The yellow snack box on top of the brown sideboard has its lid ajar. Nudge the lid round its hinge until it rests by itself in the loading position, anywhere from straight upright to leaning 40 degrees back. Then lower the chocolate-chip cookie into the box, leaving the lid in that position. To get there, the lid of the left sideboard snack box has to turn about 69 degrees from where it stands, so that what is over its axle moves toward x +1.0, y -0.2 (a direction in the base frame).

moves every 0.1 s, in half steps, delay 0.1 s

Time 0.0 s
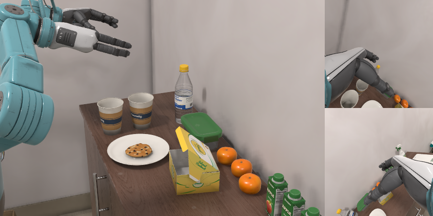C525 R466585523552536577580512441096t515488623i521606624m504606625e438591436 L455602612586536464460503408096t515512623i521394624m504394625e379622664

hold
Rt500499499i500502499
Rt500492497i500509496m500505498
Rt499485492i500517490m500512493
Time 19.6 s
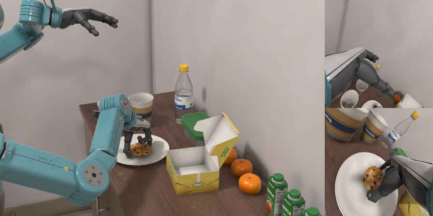C525 R479695587501600501566498575054t515500623i515595625m506544572e451668499 L455602612586536464460503408096t515512623i521394624m504394625e379622664

R500446500m500500497
R502428498
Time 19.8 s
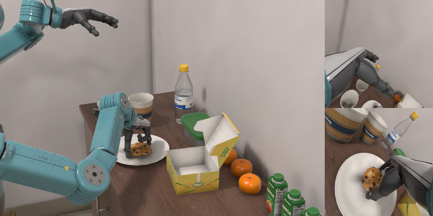C525 R479693587501600501566498575055t515498624i515593625m506544571e451667499 L455602612586537464460503408096t515512623i521394624m504394625e379622664

R509420489500494500500i500494501m500500497
R518424474500486500500
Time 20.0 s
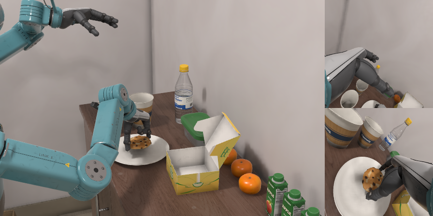C525 R479686587502600502566498575055t515498624i515593626m506544569e453664500 L455602612586536464460503408096t515512623i521394624m504394625e379622664

R534446453500478500500t501507501m500500497
R549470434500474500500
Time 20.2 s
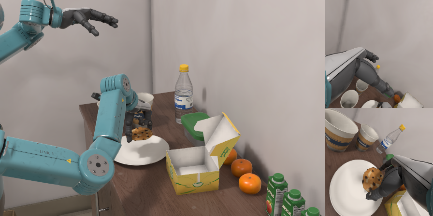C525 R481677585502600502562498578055t515498624i515593626m506544567e455660499 L455602612586536464460503408096t515512623i521394624m504394625e379622664

R556488423500478500500
R556496421500484500500m500501499
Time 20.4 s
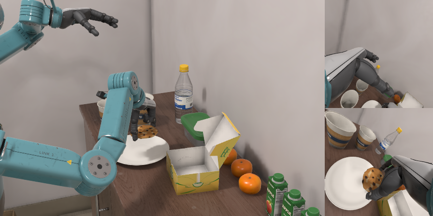C525 R486674578502600502554498584055t515498624i515593626m506544566e457659494 L455602612586536464460503408096t515512623i521394624m504394625e379622664

R554502421500488502500
R554504423500492502500
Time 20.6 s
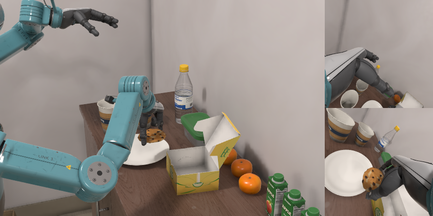C525 R492673570502600502549497587055t515498624i515593626m506544565e458658487 L455602612586536464460503408096t515512623i521394624m504394625e379622664

R556504429500494500500
R557506437500496500500
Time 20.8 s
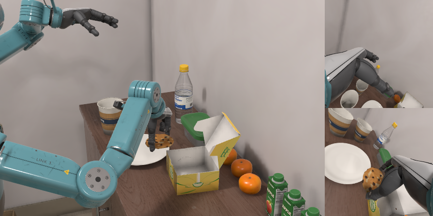C525 R498674561501600502546497589055t515498624i515593626m506545565e459658481 L455602612586536464460503408096t515512623i521394624m504394625e379622664

R562506455498496500500
R566506472
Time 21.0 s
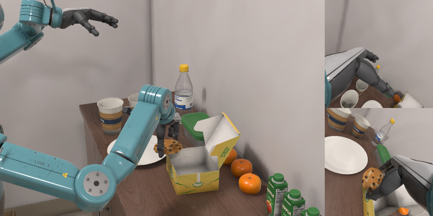C525 R504674554501600502544497590055t515498624i515593626m506545565e459657477 L455602612586536464460503408096t515512623i521394624m504394625e379622664

R563506487
R556506493
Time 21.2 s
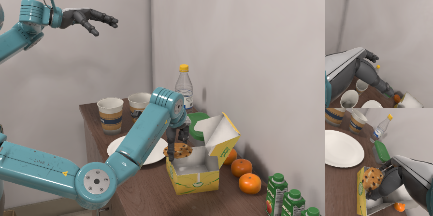C525 R511675551501600502543498590055t515498624i515593626m506545565e460655478 L455602612586536464460503408096t515512623i521394624m504394625e379622664

R534502499
hold
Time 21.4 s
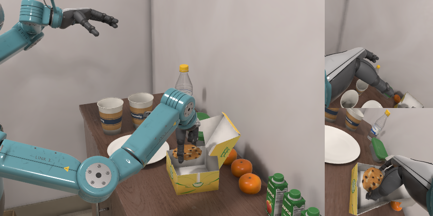C525 R517676550500600502543498590055t515498624i515593626m506545565e461652480 L455602612586536464460503408096t515512623i521394624m504394625e379622664

R502500500
hold
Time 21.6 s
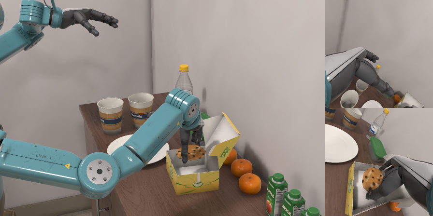C525 R519676551501600502543498590055t515498624i515593626m506545565e461652481 L455602612586536464460503408096t515512623i521394624m504394625e379622664

R500504500
R500518500
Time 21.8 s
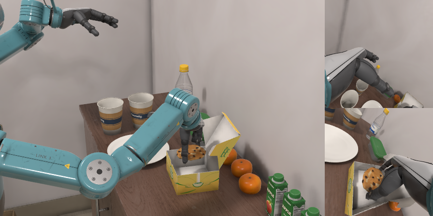C525 R519676550501600502543498590055t515498624i515593626m506545565e461652481 L455602612586536464460503408096t515512623i521394624m504394625e379622664

R500534498
R500544498
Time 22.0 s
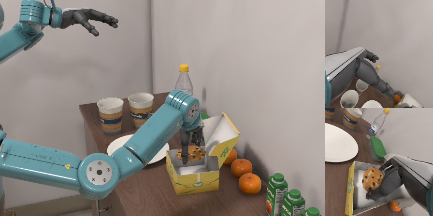C525 R519677551501600502543498590055t515498624i515593626m506545565e461653481 L455602612586536464460503408096t515512623i521394624m504394625e379622664

R498548500
R498546500
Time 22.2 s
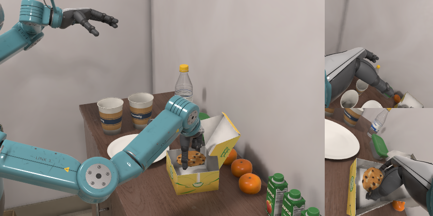C525 R519682550501600502543498590055t515498624i515593626m506545565e460655481 L455602612586536464460503408096t515512623i521394624m504394625e379622664

R500546498
R500546498
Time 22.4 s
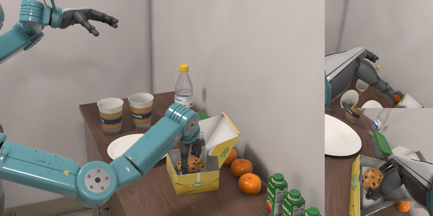C525 R519687550501600502543498590055t515498624i515593626m506545565e459657480 L455602612586536464460503408096t515512623i521394624m504394625e379622664

R500540500
R500524500
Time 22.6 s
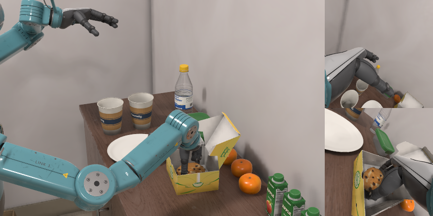C525 R519692550501600502543498590055t515498624i515593626m506545565e458660480 L455602612586536464460503408096t515512623i521394624m504394625e379622664

R500508500
hold
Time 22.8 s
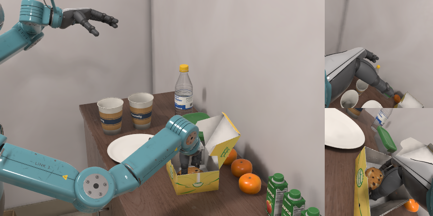C525 R519695550501600502543498590055t515498624i515593626m506545565e458661480 L455602612586536464460503408096t515512623i521394624m504394625e379622664

hold
R500502500
R500506500
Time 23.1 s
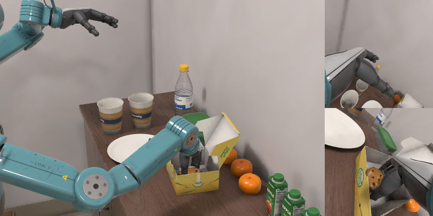C525 R519695550501600502543498590055t515498624i515593626m506545565e458661480 L455602612586536464460503408096t515512623i521394624m504394625e379622664

R500510500
R500512500t499506501i500493501
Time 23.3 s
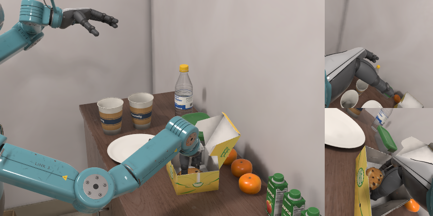C525 R519696550501600502543498590055t515498624i515593626m506545565e458661480 L455602612586536464460503408096t515512623i521394624m504394625e379622664

R500512500
R500500500
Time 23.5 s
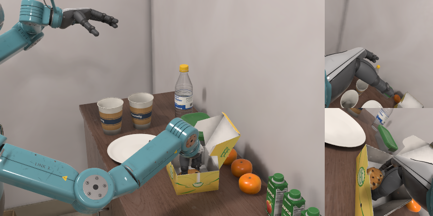C525 R519697550501600502543498590056t515498624i515593626m506545565e457661480 L455602612586536464460503408096t515512623i521394624m504394625e379622664

hold
hold
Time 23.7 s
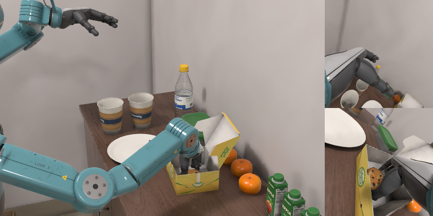C525 R519697550501600501543499590056t515498624i515593626m506545565e457661481 L455602612586536464460503408096t515512623i521394624m504394625e379622664

hold
hold
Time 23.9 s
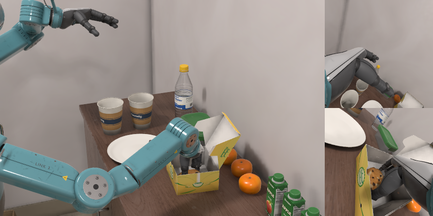C525 R519697550501600501543498590056t514498624i515593626m506545565e457661481 L455602612586536464460503408096t515512623i521394624m504394625e379622664

hold
Rt500505500i500495500
Rt500502500i500498500
R500500500502500500500t500499500i500501500
Ri500501500
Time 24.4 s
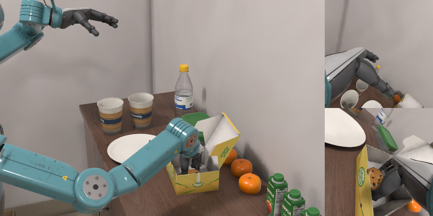C525 R519697550501600502543498590056t514497624i515593626m506545565e457661480 L455602612586536464460503408096t515512623i521394624m504394625e379622664

Rt500498500i500502500
Rt500498500i500502500
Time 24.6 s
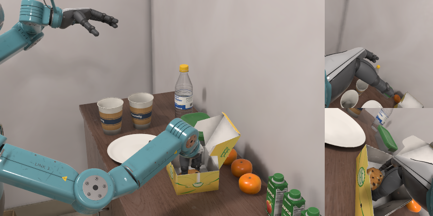C525 R519697550501600502543498590058t514496624i515594626m506545565e457662480 L455602612586536464460503408096t515512623i521394624m504394625e379622664

Rt500495500i500505500m500500501
Ri500505500m500499505
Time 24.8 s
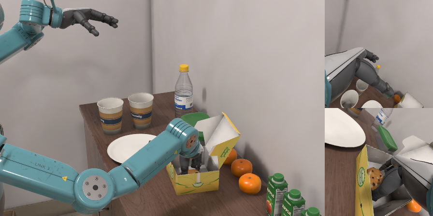C525 R519697550501600502543497590060t514495624i515596626m506545565e457662480 L455602612586536464460503408096t515512623i521394624m504394625e379622664

Rt501497499i500504499m500500506
Rt501498500m500500506
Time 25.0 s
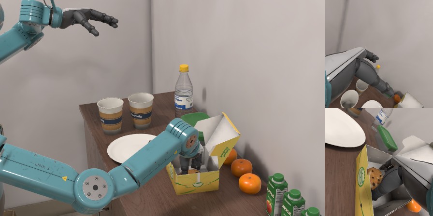C525 R519697550501600502543497590065t514492624i515600625m506544568e457662480 L455602612586536464460503408096t515512623i521394624m504394625e379622664

Rt501499500i501503499m500500505
Ri500504499
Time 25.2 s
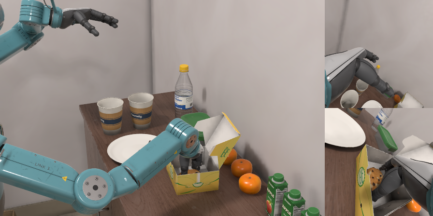C525 R519697550501600502543498590065t515491624i515598626m506544571e457662480 L455602612586536464460503408096t515512623i521394624m504394625e379622664

R500496500
R500476500i500504499
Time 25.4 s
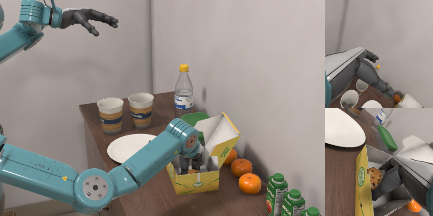C525 R519697550501600502543498590066t515490624i515600626m506544574e457662480 L455602612586536464460503408096t515512623i521394624m504394625e379622664

R500452500
R500436500
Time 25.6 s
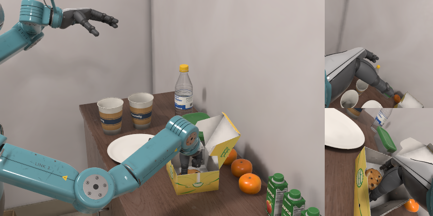C525 R519693550501600502543497590067t515491624i515602625m506544574e458661480 L455602612586536464460503408096t515512623i521394624m504394625e379622664

R500430500
R498430498
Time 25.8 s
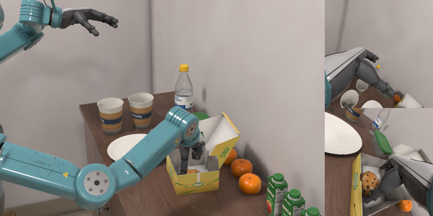C525 R519686550501600502543497590067t515491624i515603625m506544574e459658480 L455602612586536464460503408096t515512623i521394624m504394625e379622664

R494430499502502500500
R477430494509508493500
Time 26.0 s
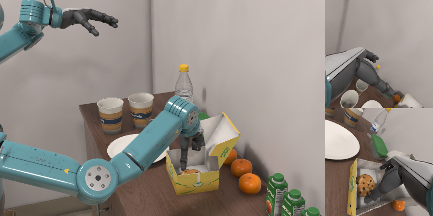C525 R518679550501600503544497590067t515491624i515603625m506544574e460655480 L455602612586536464460503408096t515512623i521394624m504394625e379622664

R455434490517514489500
R439444485523518484500
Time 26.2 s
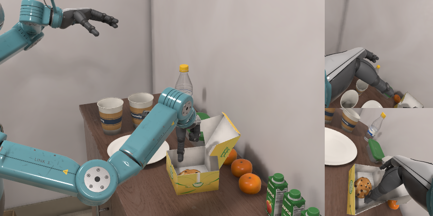C525 R515671549505600507547492588067t515491624i515603625m506544574e460654478 L455602612586536464460503408096t515512623i521394624m504394625e379622664

R432454484527520484500
R430458484527520484500
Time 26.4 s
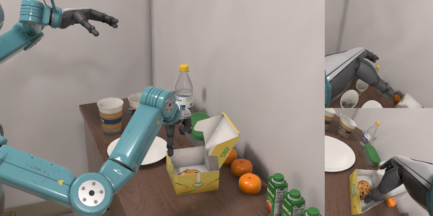C525 R509665548512598515552481583067t515491624i515603625m506544574e458658471 L455602612586536464460503408096t515512623i521394624m504394625e379622664

R433460486527520484500
R441466489523516486500
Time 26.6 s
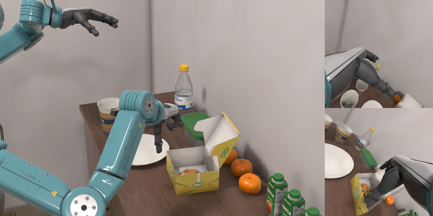C525 R502660546520595524557469576067t515491624i515603625m506544574e455663464 L455602612586536464460503408096t515512623i521394624m504394625e379622664

R453474492517512489500
R475486494509508493500
